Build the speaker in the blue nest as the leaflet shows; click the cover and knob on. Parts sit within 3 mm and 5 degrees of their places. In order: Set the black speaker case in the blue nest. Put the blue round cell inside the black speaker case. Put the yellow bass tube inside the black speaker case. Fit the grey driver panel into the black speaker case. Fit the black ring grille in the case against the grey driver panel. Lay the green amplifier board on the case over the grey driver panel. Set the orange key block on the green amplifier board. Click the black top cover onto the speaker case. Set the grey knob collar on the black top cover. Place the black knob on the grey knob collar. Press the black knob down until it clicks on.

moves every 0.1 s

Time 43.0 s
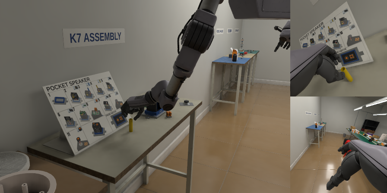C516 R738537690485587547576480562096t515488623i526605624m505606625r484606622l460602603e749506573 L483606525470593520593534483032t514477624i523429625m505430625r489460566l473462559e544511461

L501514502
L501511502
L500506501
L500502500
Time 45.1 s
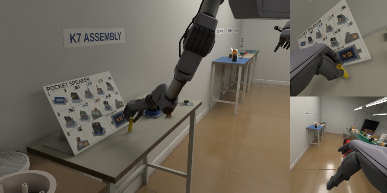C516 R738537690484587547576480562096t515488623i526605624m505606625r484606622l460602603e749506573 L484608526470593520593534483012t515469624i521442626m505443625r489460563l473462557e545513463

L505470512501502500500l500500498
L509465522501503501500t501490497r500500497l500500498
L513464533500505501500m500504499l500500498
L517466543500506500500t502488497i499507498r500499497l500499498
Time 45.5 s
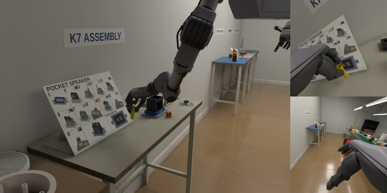C516 R738537690484587547576480562096t515488623i526605624m505606625r484606622l460602603e749506573 L487594535470593522592534479012t514469624i521442626m505443625r489460559l473462555e542507459

L520471549500506500500m500505498l500499498
L522476553501506500500r500499498l500499498
L523481554501506500500r500499498l500499498
L522484555500506500500t502488496
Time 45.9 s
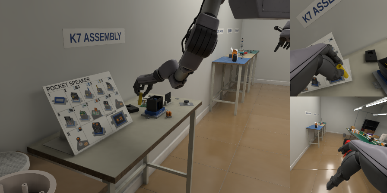C516 R738537690485587547576480562096t515488623i526605624m505606625r484606622l460602603e749506573 L496584556473593524589534471011t515469625i521443626m505444625r488458557l473461552e549516464

L523488556500507500500
L521494552500507500500
L519499546501506500500
L515504536501505500500
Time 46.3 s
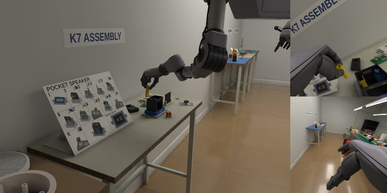C516 R738537690485587547576480562096t515488623i526605624m505606625r484606622l460602603e749507573 L505581578475593527587534463011t515469624i521442626m505444625r488458556l472461551e564532479

L511508526500504500500
L506508515500503500500
L502505506
hold
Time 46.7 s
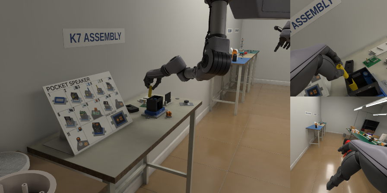C516 R738537690485587547576480562096t515488623i526605624m505606625r484606622l460602603e749506573 L508583586476593528585534460011t515469624i521442626m505444625r488458556l472461551e568536486

hold
hold
hold
L499501500499500496500
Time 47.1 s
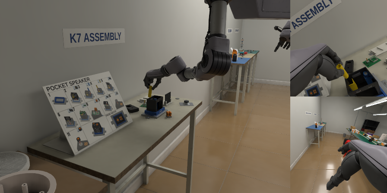C516 R738537690484587547576480562096t515488623i526605624m505606625r484606622l460602603e749506573 L508583586477593528585534460011t515469624i521442626m505444625r488458556l472461551e568536486

L497502501498500492500
L497502502497500492500
L498504501498500494500
L500508500
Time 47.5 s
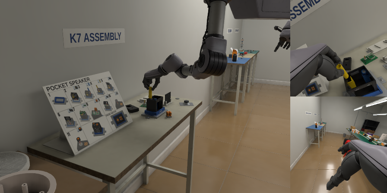C516 R738537690485587547576480562096t515488623i526605624m505606625r484606622l460602603e749506573 L507585586486596526588523459011t515469624i521442626m505444625r488458556l472461551e565536487

L499511500
L498511499
L497509499
L497508499
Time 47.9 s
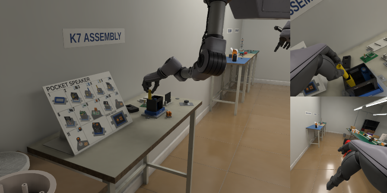C516 R738537690484587547576480562096t515488623i526605624m505606625r484606622l460602603e749506573 L507589586486596526588523459011t515469624i521442626m505444625r488458556l472461551e565536488

L498509500
L499510499
L500509499
L500510500
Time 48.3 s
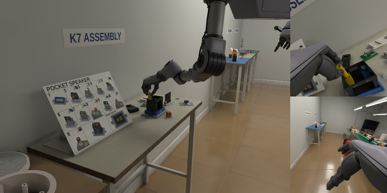C516 R738537690484587547576480562096t515488623i526605624m505606625r484606622l460602603e749506573 L506593585486596526588523459011t515469624i521442626m505444625r488458556l472461551e565536489

L501510501
L501509500
L500507500
L500506500
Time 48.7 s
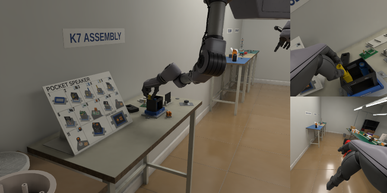C516 R738537690484587547576480562096t515488623i526605624m505606625r484606622l460602603e749506573 L506597586486596526588523459011t515469624i521442626m505444625r488458556l472461551e565537490

L501505501
L501504500
L500501500
Lt501488497m500503499r500499500l500499499
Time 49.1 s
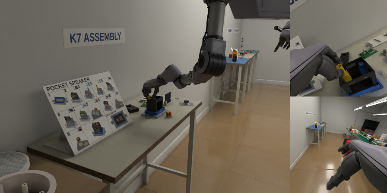C516 R738537690484587547576480562096t515488623i526605624m505606625r484606622l460602603e749506573 L507598586486596526588524459011t515469624i521442626m505444625r488458556l472461551e566537491

hold
Lt500491498i500506498m500502499
Lt500497499i500502499m500501499l500500501
Lt501500500i500499500m500500499r500501500l500501501
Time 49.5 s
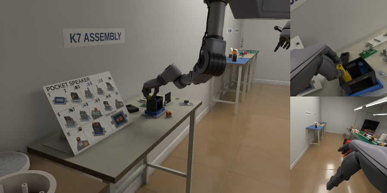C516 R738537690484587547576480562096t515488623i526605624m505606625r484606622l460602603e749506573 L507598586486596526588523459013t514470624i521442626m505443624r488457556l472460551e566537491

Lt501500500m500499500
Lt501500500i500499500
Lt500501500i500499500m500499501
Lt500503500i500497500m500496501
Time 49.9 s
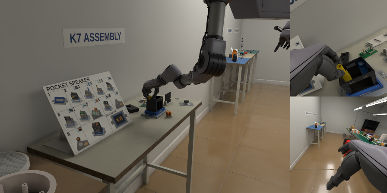C516 R738537690484587547576480562096t515488623i526605624m505606625r484606622l460602603e749506573 L507598586486596526588523459015t515472625i522441626m505442625r488458556l472461551e566537491

Lt500506500i501493500m500490501r500501503l500501502
Lt500504500i501492500m500489501r500501505l500501504
Lt500501500m500493500r500501507l500501505
Lt500498500i500498500m500499500r500501506l500501505
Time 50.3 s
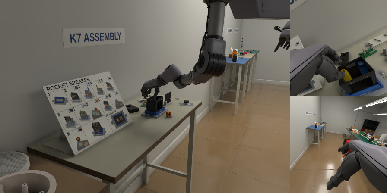C516 R738537690484587547576480562096t515488623i526605624m505606625r484606622l460602603e749506573 L507598586486596526588523459029t515476625i522433626m505432625r489459562l473462556e566537491

Lt500497500r500501505l500501504
R499501500 L500499500i500501499
R491506497500498500500 L500493500
R481513494499495499500 L500486500
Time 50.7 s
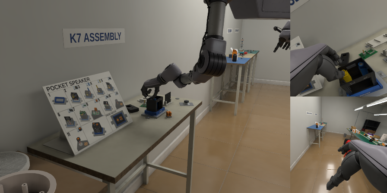C516 R735539689484587546574480564096t515488623i526605624m505606625r484606622l460602603e748508572 L507596586486596526588523459025t515473625i522434625m505433625r489460566l473463559e566537490

R470520490499491499500 L499479500
R463525488499487499500 L499475500
R457529486498483498500 L500476500
R456531485497480497500 L500481500
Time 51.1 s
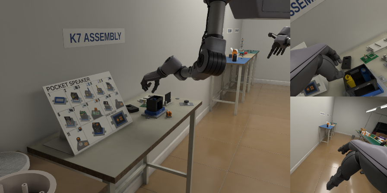C516 R719550684478589540559480578096t515488623i526605624m505606625r484606622l460602603e740519567 L507587586486596526588523459025t515473625i522434625m505433625r489460566l473463559e564536488

R455530486497477497500 L500489500
R456529486497476497500 L500496500
R458527487497475498500
R459528487497474498500
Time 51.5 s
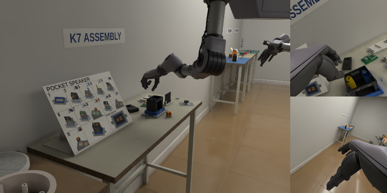C516 R700562678470591527528481594096t515488623i526605624m505606625r484606622l460602603e730528562 L507585586486596525588523459025t515473625i522434625m505433625r489460566l473463559e564536487

R460527488497474497500
R462526489497475497500
R461525489497474497500
R461525489497474497500
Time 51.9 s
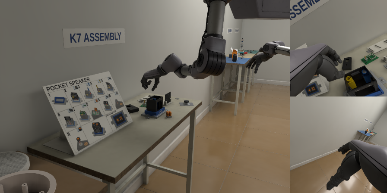C516 R684573672467594512491485598096t515488623i526605624m505606625r484606622l460602603e720533562 L507585586486596526588524459025t515473625i522434625m505433625r489460566l473463559e564536487

R460526488497473497500
R460526488496473497500
R459527488496474496500
R458527488497475496500
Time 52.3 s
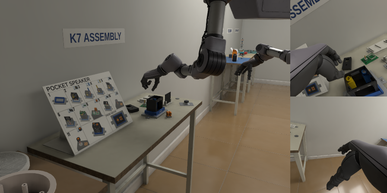C516 R667584667471596495455491589096t515488623i526605624m505606625r484606622l460602603e708538567 L507585586486596526588524459025t515473625i522434625m505433625r489460566l473463559e564536487

R457528487497475497500
R456529486497475497500
R454530486497476497500
R452530486497478497500
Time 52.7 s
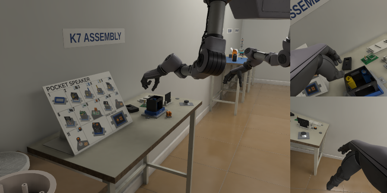C516 R648597660479596482426496568096t515488623i526605624m505606625r484606622l460602603e690540574 L507585586486596526588524459025t515473625i522434625m505433625r489460566l473463559e564536487

R457527487498483498500
R461525488499486498500
R469520490499491498500
R477515492499494499500
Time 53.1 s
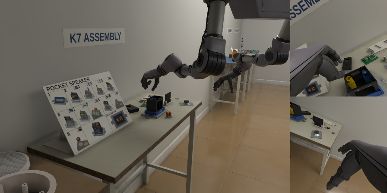C516 R633606655485596477415500553096t515488623i526605624m505606625r484606622l460602603e675539579 L506585586486596526588524459025t515473625i522434625m505433625r489460566l473463559e564536487

R488508495
hold
hold
hold
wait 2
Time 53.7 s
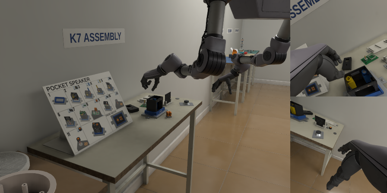C516 R631608654485596476415500552096t515488623i526605624m505606625r484606622l460602603e673539580 L507585586486596526588523459025t515473625i522434625m505433625r489460566l473463559e564536487

B500500504
B500500514
B500500528
R499500500 B500500543
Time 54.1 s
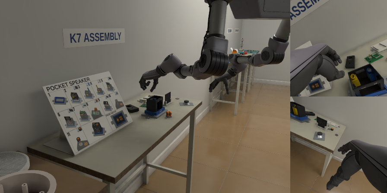C516 R625608654487596476412500547096t515488623i526605624m505606625r484606622l460602603e671539581 L504585579485596525590523464025t515473625i522434625m505433625r489460566l473463559e566536485

B500500556
B500500567
B500500572
B500500574
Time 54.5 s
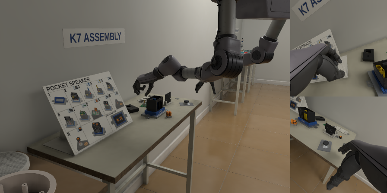C516 R599608651492596473404500529096t515488623i526605624m505606625r484606622l460602603e660538588 L496585553481596522596523482025t515473625i522434625m505433625r489460566l473463559e574535473

B500500573
B500500569
B500500563
B500500552
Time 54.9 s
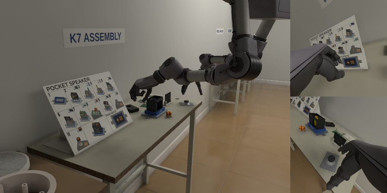C516 R576608642497596472400500510096t515488623i526605624m505606625r484606622l460602603e647538592 L494585526477596517597523501025t515473625i522434625m505433625r489460566l473463559e587535463

B500500540
B500500525
hold
hold
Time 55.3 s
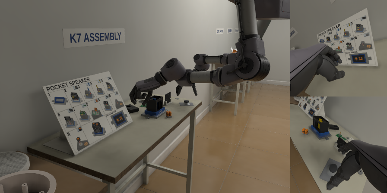C516 R569608639499596472400500504096t515488623i526605624m505606625r484606622l460602603e642538593 L494585518476596516597523507025t515473625i522434625m505433625r489460566l473463559e592536460

B500500500
hold
Rr501490501l501498501
Rr504458494l505476507
